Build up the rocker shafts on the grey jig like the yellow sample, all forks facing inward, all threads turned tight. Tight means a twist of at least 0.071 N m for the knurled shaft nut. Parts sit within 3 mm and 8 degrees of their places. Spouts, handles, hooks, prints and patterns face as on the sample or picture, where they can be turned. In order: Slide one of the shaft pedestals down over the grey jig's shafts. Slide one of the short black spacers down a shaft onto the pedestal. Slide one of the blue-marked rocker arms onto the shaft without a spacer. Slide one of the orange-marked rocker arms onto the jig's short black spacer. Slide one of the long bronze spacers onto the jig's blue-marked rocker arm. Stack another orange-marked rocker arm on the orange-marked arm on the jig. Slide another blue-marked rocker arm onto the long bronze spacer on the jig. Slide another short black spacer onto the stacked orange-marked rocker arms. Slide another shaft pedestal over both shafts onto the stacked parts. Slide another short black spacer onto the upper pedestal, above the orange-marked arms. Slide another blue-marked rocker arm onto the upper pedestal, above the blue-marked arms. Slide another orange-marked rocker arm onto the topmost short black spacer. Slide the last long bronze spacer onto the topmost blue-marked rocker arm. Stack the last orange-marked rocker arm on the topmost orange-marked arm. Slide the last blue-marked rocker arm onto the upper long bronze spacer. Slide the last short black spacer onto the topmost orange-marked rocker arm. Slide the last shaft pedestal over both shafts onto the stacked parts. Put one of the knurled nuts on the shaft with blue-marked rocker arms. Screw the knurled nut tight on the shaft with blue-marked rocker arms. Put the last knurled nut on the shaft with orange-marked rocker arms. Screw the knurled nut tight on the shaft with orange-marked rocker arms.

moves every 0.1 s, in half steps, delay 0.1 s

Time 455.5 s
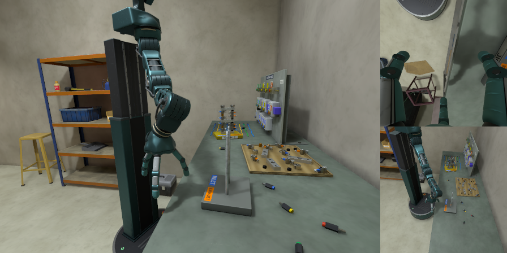C513 R479574384500600500582500443148t500416653i573542653m427542653e474501435

hold
R506488489498494502500t500506500i495497500m505497500
R517468473493484503500t500512500i490494500m510494500
R529446454487476506500t500511500i490494500m510494500
R535430441482470507500t500509500i491495500m509495500
R540420436482464509500t500506500i491495500m509495500
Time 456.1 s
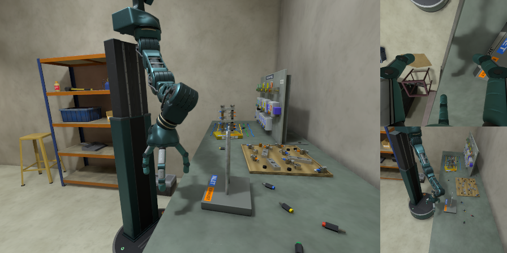C513 R483566376498600493589499454128t500428653i562536653m438536653e477498434

R540418436482462509500t500505500i491495500m509495500
R542418437480462507500t500505500i491495500m509495500
R544420435480462507500t500507500i491495500m509495500
R546420437482460507500t500508500i491495500m509495500
R550422440484456507500t500508500i490494500m510494500
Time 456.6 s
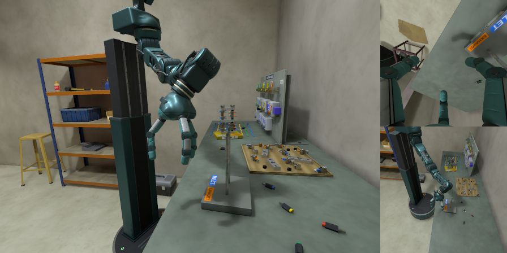C513 R495543358497597475599501489101t500438653i549528653m451528653e486487431

R548434450486456508500t500508500i490494500m510494500
R547450466489460506500t500508500i490494500m510494500
R532470481493474503500t500508500i489494500m511494500
R513488494498488502500t500509500i495497500m505497500
R502498498t500512500i495497500m505497500
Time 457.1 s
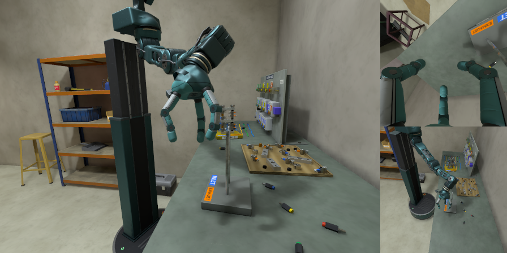C513 R506529348501594466597506521070t500450653i534520653m466520653e491479430

Rt500512500
Rt500504499i492495498m508495498
Rt500502500i499499500m501499500 B500500498
Rt500503500 B500500492
B500500483
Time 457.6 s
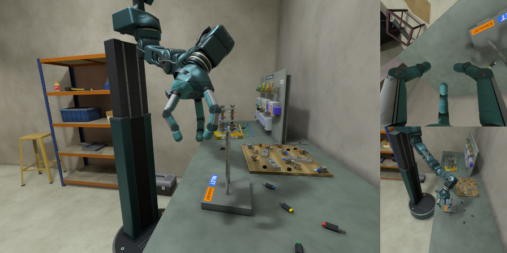C513 R505530348501594466597507522054t500461653i529517652m471517652e491479430

B500500474
R496500499 B500500465
B500500458
B500500450
R498500500 B500500444
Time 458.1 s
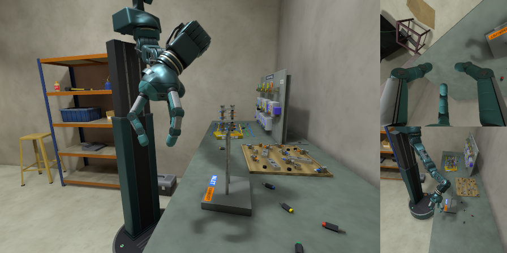C513 R484530341497594466599507509054t500465653i530518653m470518653e482479425

B500500437
R498500500500502500500 B500500432
B500500428
B500500424
B500500421
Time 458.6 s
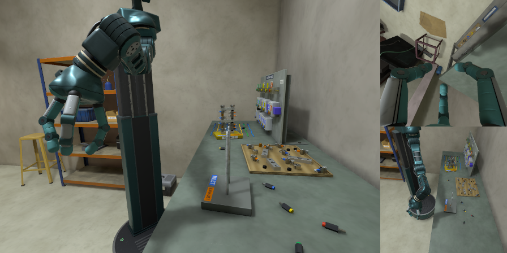C513 R439530334488594468598507483054t500465653i530518653m470518653e459478416

B500500419
B500500419
B500500418
R500498502 B500500418
B500500421
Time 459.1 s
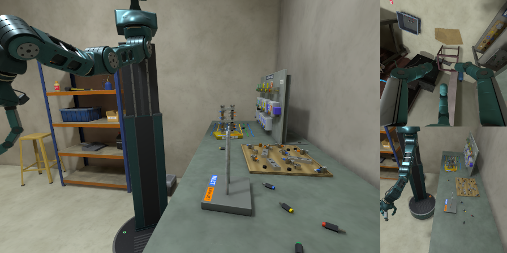C513 R384530342479594473589507454054t500465653i530518653m470518653e429478414

B500500424
B500500428
B500500433
R502500498 B500500439
B500500444
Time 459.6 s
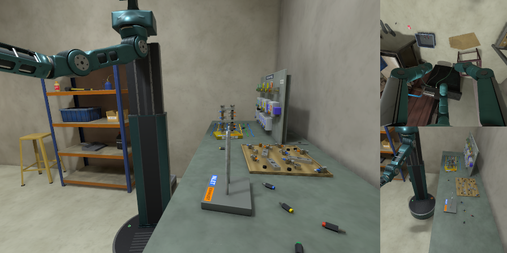C513 R340530363473594480573506432054t500465653i530518653m470518653e401479420

B500500451
B500500459
B500500467
R502500498 B500500476
B500500484
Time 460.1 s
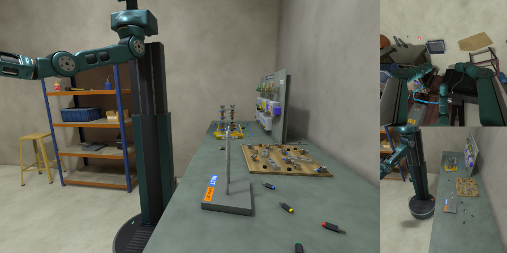C513 R317530380470594484561506421054t500465653i530518653m470518653e385478428

R505498497
B507500498
R502500498500498500500 B521500500
B536500499
B547500498
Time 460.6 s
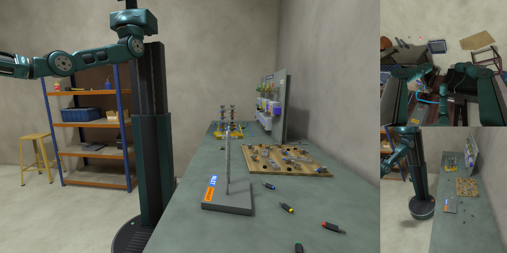C513 R314528378469594484560506420054t500465653i530518653m470518653e382479425

B551500497
B548500497
B537500498
B521500499
B506500501
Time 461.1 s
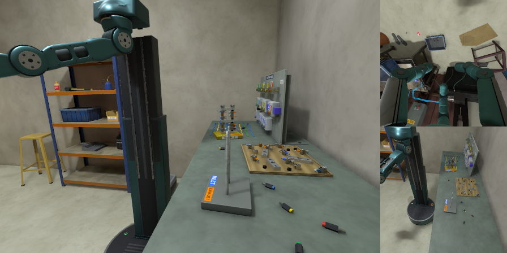C513 R308531352470594486559507420054t500465653i530518653m470518653e377479402

B499500505
B499500513
B500500521
B500500528
B500500534
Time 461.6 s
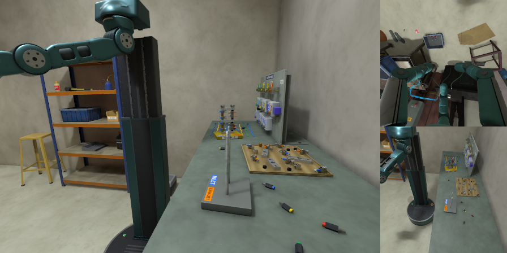C513 R315530347470594483564506423054t500465653i530518653m470518653e382479397

R502500498 B500500540
R503496505 B500500546
B500500551
R502500500 B500500557
B500500561
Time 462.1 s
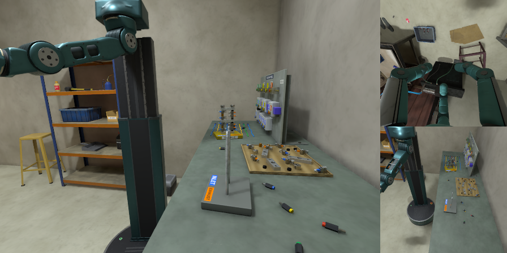C513 R338529331473594479575506434054t500465653i530518653m470518653e394479391

B500500566
R502498498 B500500570
B500500574
R502498502 B500500578
B500500580
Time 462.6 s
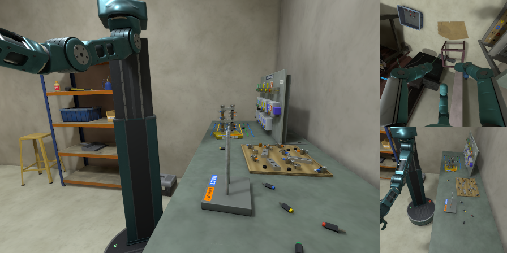C513 R382529312480594472590506456054t500465653i530518653m470518653e419478385

B500500581
B500500583
B500500584
B500500584
B500500584
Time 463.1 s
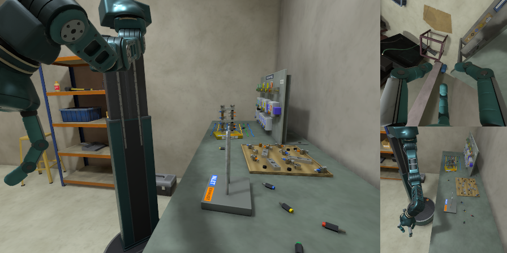C513 R438530305489594468599506486054t500465653i530518653m470518653e450479386

B500500583
B500500581
R500500500 B500500580
B500500577
B500500573
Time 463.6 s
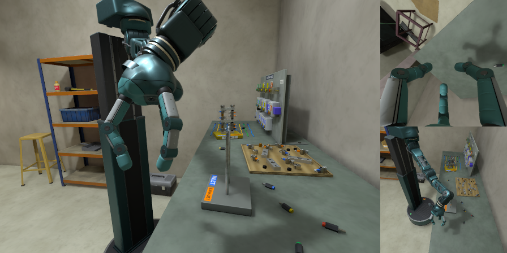C513 R492530316500594466598506517054t500465653i530518653m470518653e479479396

B500500569
B500500565
B500500561
R498500500 B500500556
B500500550
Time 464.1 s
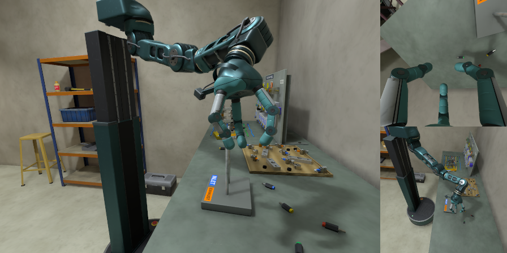C513 R532530336508594467591507541054t500465653i530518653m470518653e500479412

R498500500 B500500544
B500500538
R498500498 B500500532
B500500525
B500500518
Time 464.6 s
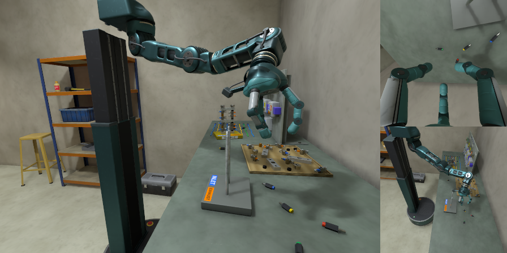C513 R553530353513594468584507554054t500465653i530518653m470518653e510479424

R498500498 B500500511
B501500504
B510500500
B524500499
B536500500
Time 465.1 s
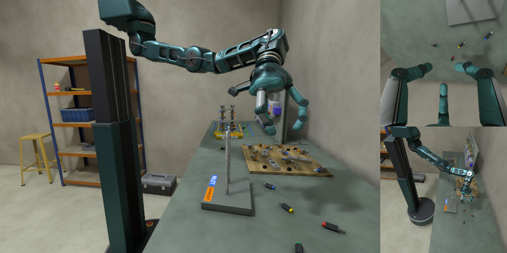C513 R558529355514594469583506556054t500465653i530518653m470518653e514479426

B538500500
B530500500
B514500500
hold
hold
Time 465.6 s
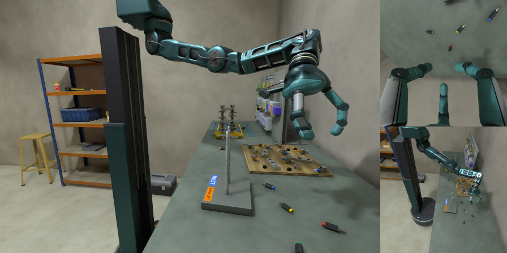C513 R575531351513594469582507556054t500465653i530518653m470518653e529479423

hold
hold
hold
hold
hold
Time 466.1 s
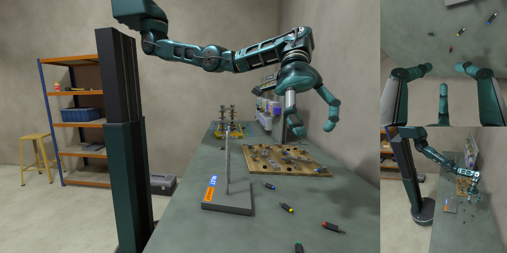C513 R573530352514594469582506556054t500465653i530518653m470518653e528479423

R491494502
hold
R499500506500498500500
R515516527503484505500
R524530557506470511500
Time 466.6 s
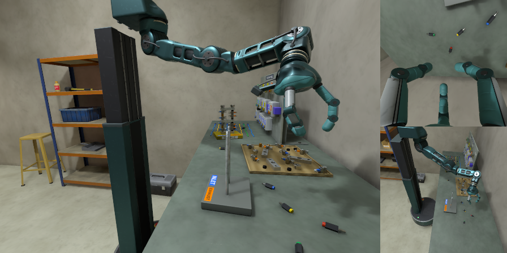C513 R572530353514594469581506558054t500465653i530518653m470518653e528479423

R527538584508456514500
R528540603508448514500
R524542612508444514500
R524542612508442514500
R527544609508442514500
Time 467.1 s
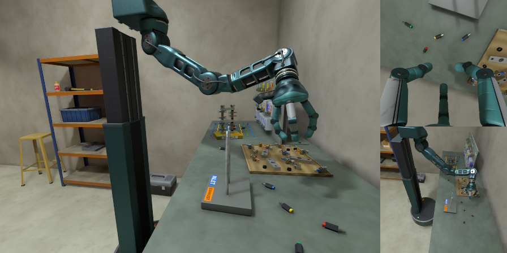C513 R579540379513598482546510588054t500465653i530518653m470518653e526499437

R527546609508442514500
R526546611508444512500
R524546612508444512500
R523548610506444511500
R521554606506444511500
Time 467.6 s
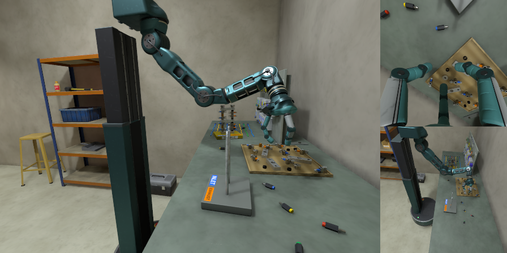C513 R586553410507600494493506600054t500465653i530518653m470518653e522513452

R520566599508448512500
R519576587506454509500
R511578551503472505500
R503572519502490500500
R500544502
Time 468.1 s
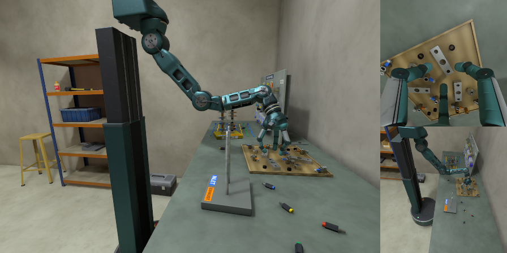C513 R590572431499600500456500590054t500465653i530518653m470518653e519518462

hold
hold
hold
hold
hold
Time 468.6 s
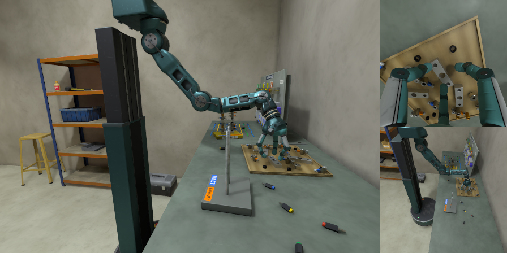C513 R590576431500600500456500590054t500465653i530518653m470518653e518519462

hold
R500492500
R500482500
R500478500
R500480500
R500488500
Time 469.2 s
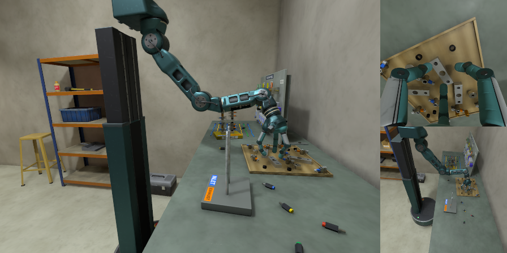C513 R590573431500600500456500590054t500465653i530518653m470518653e518519462

hold
hold
hold
Rt500498500i502501500m498501500
Rt500486503i512507503m488507503
Rt500469504i527516503m473516503
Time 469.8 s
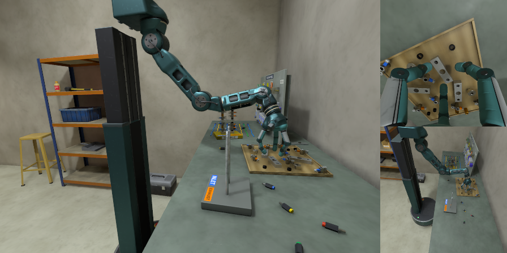C513 R590571431500600500456500590057t500463653i531518653m468518653e518518462

Rt500461501i536521500m464521500
Rt500468497i531518496m469518496
Rt500480496
Rt500490497
hold
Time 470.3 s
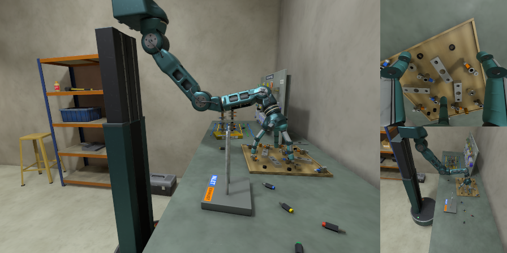C513 R590571431500600500456500590148t500417653i572541653m428541653e518518462

hold
R502482525500484500500t500513500i495497500m505497500
R505464552500468500500t500514500i490494500m510494500
R506450576500456500500t500512500i489494500m511494500
R508446591500446502500t500506500i490494500m510494500
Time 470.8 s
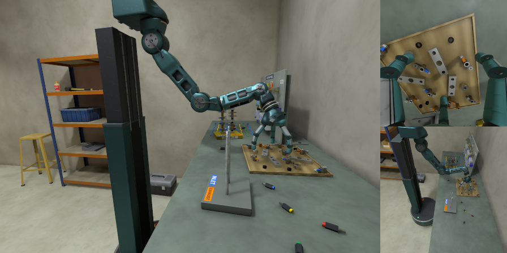C513 R591566438500600500442500582133t500427653i565538653m435538653e517520464

R508466601500440502500t500505500i490494500m510494500
R509498597500442500500t500504500i489494500m511494500
R506548568502458500500t500505500i490494500m510494500
R503588537502476500500t500507500i489494500m510494500
R501594514502490500500t500508500i489494500m511494500
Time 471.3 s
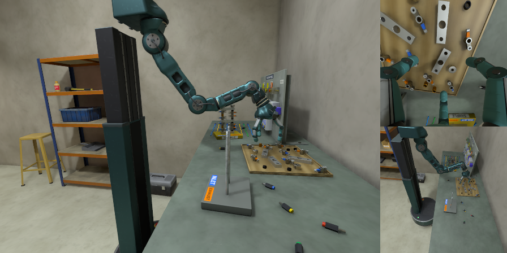C513 R593567461499600499412500547104t500435653i550529652m450529652e514523472

R499576504t500508500i490494500m510494500
R500542498t500508500i490494494m510494495
R500514498t500509500i490494490m510494490
Rt500509499i495497493m506497493
Rt500511496i496498493m504498493
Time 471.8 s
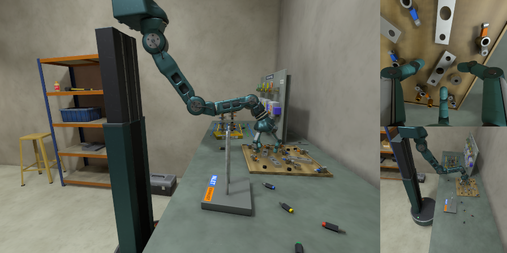C513 R593580462499600500410499544069t500449653i533519645m467519646e512524473

Rt500512491m502499496
Rt500510491
hold
Rt500504498i498499499m502499499
Rt500505501i492495497m509495497
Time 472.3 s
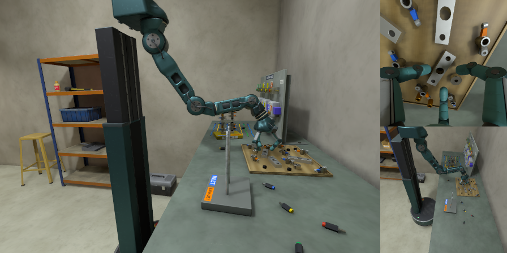C513 R593580462500600500410499544055t500464643i530518640m469518641e511524473

Rt500500499i500500501m500500499
R500502500t500499497i502501501m498501501
R500508500
R500514500
R500522502498502500500
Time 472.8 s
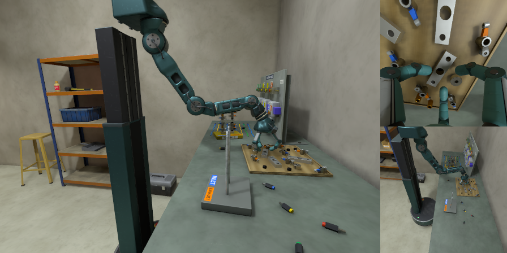C513 R593582462499600500410499544053t500465640i530517640m470517641e511524473

R500526502498502498500
R500524500
R500518500
R500510500
hold
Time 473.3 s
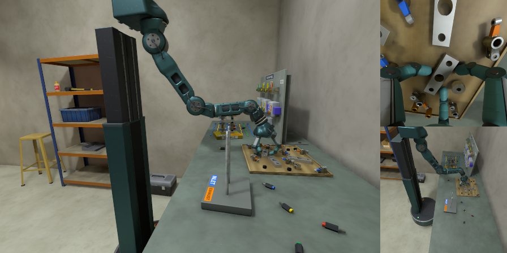C513 R593587462500600500411501545053t500465640i530517640m470517641e511525473

hold
Rt500502498i498499496m502499496
Rt500509496i493496496m506496496
Rt500512497i490494497m510494497
hold
Rt500493502
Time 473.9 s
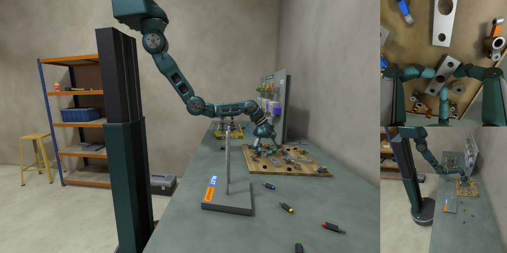C513 R593587462500600500411501545037t500474637i523513637m477513637e511525473

Rt500493501i498499498m502499498
Rt500497499i498499497m502499497
Rt500506497i495497498m505497498
Rt500507497
Rt500498500i500500502m500500502
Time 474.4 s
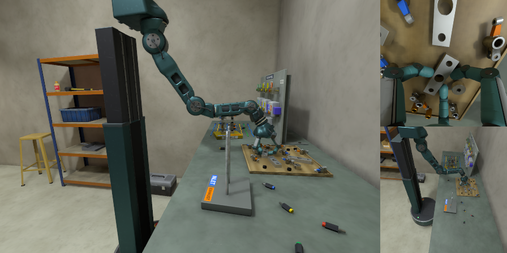C513 R593587462500600500411501545032t500471637i519511635m481511635e511525473

Rt500501499i498499500m503499500
Rt500502498i497498498m504498498
Ri496498498
hold
R500498500i498499500m502499499
R500488500
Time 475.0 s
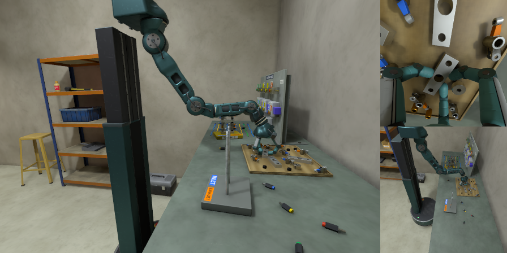C513 R593587462500600500411501545029t500470636i517510635m483510635e511525473

R500474500502502500500
R504452499509514496500
R507438497518528491500
R511450494527542487500
R514470490533552484500
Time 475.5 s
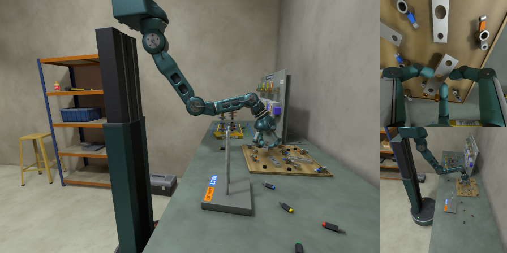C513 R594576462506599508418500558029t500470636i517510636m483510635e511525472

R514478490538554483500
R512478488538554483500
R511478484535554484500
R511476484535554486500
R508478479535556488500
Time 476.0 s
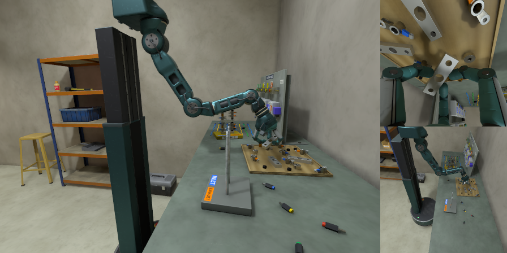C513 R599570459532589532456484588029t500470636i517510636m483510635e508526468

R504482476534556490500
R501488474534558492500
R500490469532558494500
R498494469531558496500
R494496466531560496500
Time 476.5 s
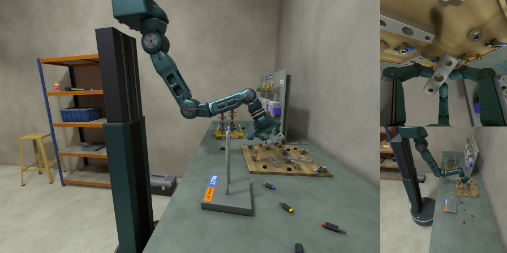C513 R600566452557575534503457590029t500470636i517510636m483510635e505527465

R492496464531560496500
R492492464531560496500
R492490464531560496500
R490492464529560497500
R488494463529560497500
